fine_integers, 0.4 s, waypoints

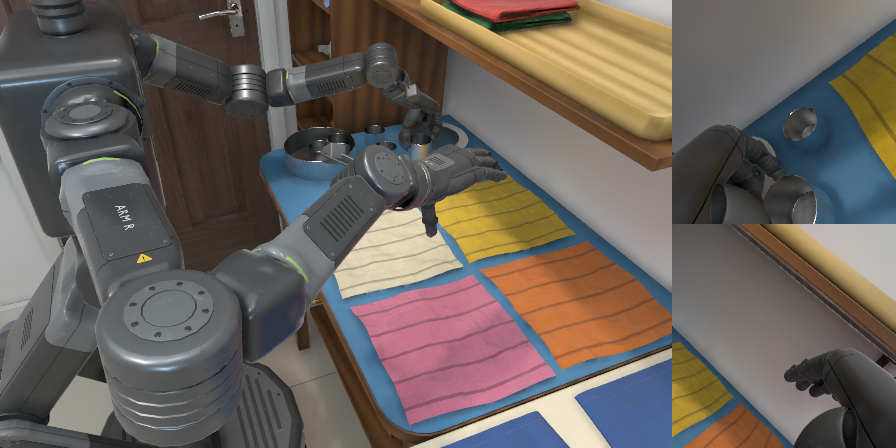R 479 -281 1022, 47 17 -86, 81 29 50, 96, tips 15 -12 123, 21 106 124, 4 106 125, -13 107 122, -28 104 102. L 664 163 859, 0 1 -100, -100 -7 0, 33, tips 15 -12 124, 15 -76 125, 6 -45 63, -10 -42 57, -22 -41 51. Base. Camera 105 -822 1470, 26 75 -61, 94 -35 -3
47854,-28051,102156,15957,22691,6116,9600,1494,-1203,12307,2111,10565,12424,395,10633,12532,-1254,10668,12163,-2815,10436,10223,66409,16269,85921,-22942,21390,54,3342,1510,-1191,12444,1526,-7605,12516,631,-4460,6257,-964,-4183,5656,-2171,-4143,5141,0,0,0

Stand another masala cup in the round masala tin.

47832,-28017,102170,15949,22682,6125,9600,1492,-1200,12307,2112,10562,12425,393,10631,12533,-1256,10666,12164,-2816,10434,10224,60403,18897,87106,-21917,22564,67,1816,1611,-2486,12335,1630,-6450,12336,633,-4465,6246,-1065,-4271,5564,-2139,-4145,5132,-2,5,-1
